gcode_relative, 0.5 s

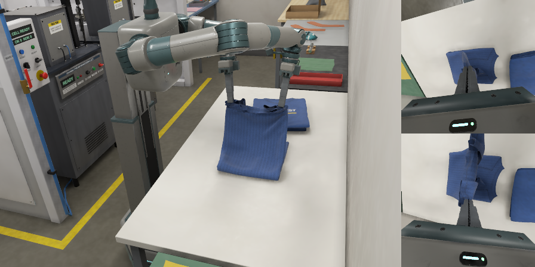R 623 -77 1061, -11 -24 -96, 1 97 -24, 2. L 411 -77 1062, 11 -24 -97, 0 97 -24, 2. Base. Camera 794 -1426 1687, -32 81 -49, 94 33 -7

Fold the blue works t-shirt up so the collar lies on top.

T1 G91 G1 X2.7 Y38.1 Z-49.1 A-3.1 B-0.1 C0.4 S0.6
T2 G91 G1 X1.8 Y37.1 Z-50.1 A-3.0 B0.1 C0.0 S0.0
